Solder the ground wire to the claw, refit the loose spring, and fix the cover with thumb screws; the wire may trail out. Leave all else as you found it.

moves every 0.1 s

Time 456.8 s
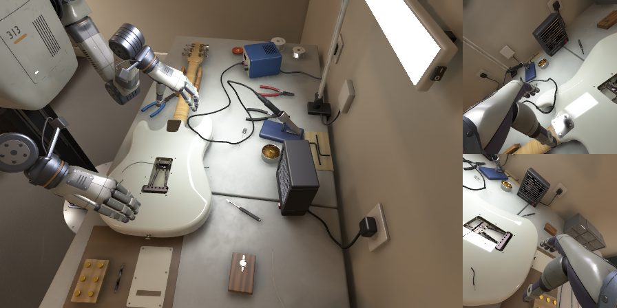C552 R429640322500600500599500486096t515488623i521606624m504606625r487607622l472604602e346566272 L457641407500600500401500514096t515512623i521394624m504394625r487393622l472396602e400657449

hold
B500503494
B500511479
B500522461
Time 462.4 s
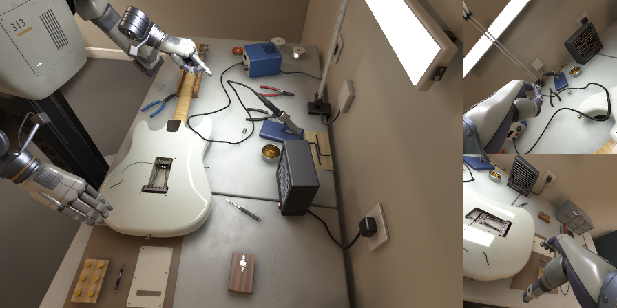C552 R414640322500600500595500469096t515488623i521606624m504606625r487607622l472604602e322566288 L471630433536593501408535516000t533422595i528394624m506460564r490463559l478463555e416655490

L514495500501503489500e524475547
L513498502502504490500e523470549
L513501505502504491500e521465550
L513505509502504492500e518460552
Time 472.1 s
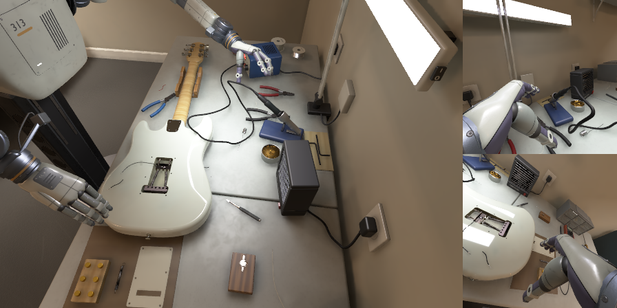C552 R414640322500600500595500469096t515488623i521606624m504606625r487607622l472604602e322566288 L520641444517567427421553530096t515512623i521396625m504393625r488394622l472395602e435600538

L511469465481518489500e523515473
L508469470482516489500e521511474
L505472475484513489500e518511476
L503475481486511490500
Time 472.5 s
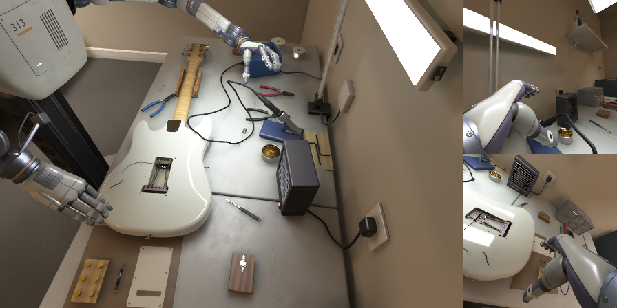C552 R414640322500600500595500469096t515488623i521606624m504606625r487607622l472604602e322566288 L523629432507547412436570532096t515512623i521396625m504393625r488394622l472395602e443604528

L502479486488509492500
L501483490491507494500
L500489494493505495500
L500494496
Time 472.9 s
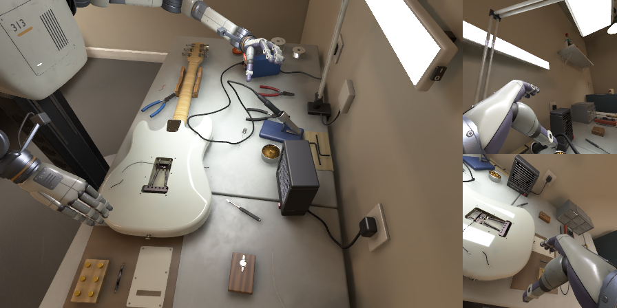C552 R414640322500600500595500469096t515488623i521606624m504606625r487607622l472604602e322566288 L523622427502535406446579528096t515512623i521396625m504393625r488394622l472395602e446606523

hold
L500499500
hold
hold
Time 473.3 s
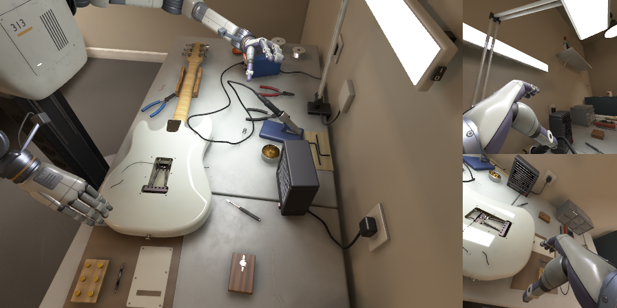C552 R414640322500600500595500469096t515488623i521606624m504606625r487607622l472604602e322566288 L523621427501533406447580527096t515512623i521396625m504393625r488394622l472395602e447607522

L501501499t500499500i500501500m500501500r500501500l500501500
L504509498t500488502i500512501m500512500r500512500l501509505
L507519497t500486501
L511532495t500486501i500509499m500512500r500511500
